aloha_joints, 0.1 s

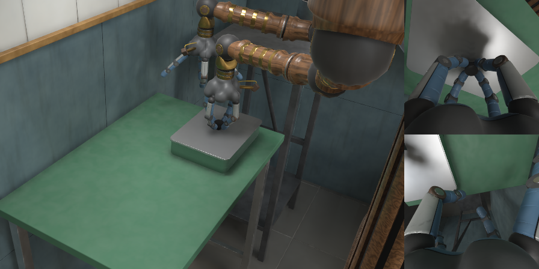R joints 61 53 -76 81 51 -96 70, 705 -479 148, 0 0 -100, 55 -83 0, 45, tips 0 -32 179, 146 0 158, 0 32 179, -146 0 157. L joints -83 59 81 61 -59 -82 9, 542 -323 92, 1 1 -100, -98 22 0, 28, tips 0 23 179, 24 0 179, 0 -25 179, -24 0 179. Torso joints 551. Base. Camera -17 930 926, 37 -75 -54, -87 -49 7
[-1.440, 1.032, 1.420, 1.066, -1.033, -1.427, 0.157, 0.14, 0.000, 0.023, 0.179, 0.024, 0.000, 0.179, 0.000, -0.025, 0.179, -0.024, 0.000, 0.179, 1.067, 0.927, -1.326, 1.422, 0.892, -1.671, 1.224, 0.23, 0.000, -0.032, 0.179, 0.146, 0.000, 0.158, 0.000, 0.032, 0.179, -0.146, 0.000, 0.157, 0.551, 0.000, 0.000, 0.000]

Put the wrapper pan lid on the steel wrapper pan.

[-1.441, 1.030, 1.420, 1.064, -1.033, -1.424, 0.161, 0.15, 0.000, 0.024, 0.178, 0.024, 0.000, 0.178, 0.000, -0.025, 0.178, -0.024, 0.000, 0.178, 1.067, 0.927, -1.325, 1.421, 0.893, -1.671, 1.223, 0.23, 0.000, -0.032, 0.179, 0.146, 0.000, 0.158, 0.000, 0.033, 0.179, -0.146, 0.000, 0.158, 0.551, 0.000, 0.000, 0.000]
